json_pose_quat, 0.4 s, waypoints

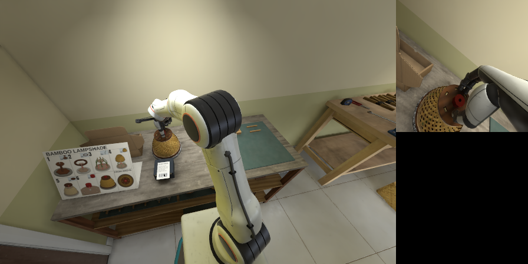R 690 253 196, -1 0 -100, 100 9 -1, 58, tips 21 27 176, 34 106 178, 9 106 178, -14 57 91, -30 55 84. Base. Camera 22 142 822, 69 -14 -71, -19 -98 0
{"arm": {"position": [0.690, 0.253, 0.196], "rotation": [0.004, -0.675, -0.738, 0.004], "gripper": 0.058, "thumb": [0.021, 0.027, 0.176], "index": [0.034, 0.106, 0.178], "middle": [0.009, 0.106, 0.178], "ring": [-0.014, 0.057, 0.091], "little": [-0.030, 0.055, 0.084]}, "base": [0.000, 0.000, 0.000]}

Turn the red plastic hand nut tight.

{"arm": {"position": [0.691, 0.253, 0.206], "ring": [-0.014, 0.057, 0.094], "little": [-0.030, 0.055, 0.085]}}
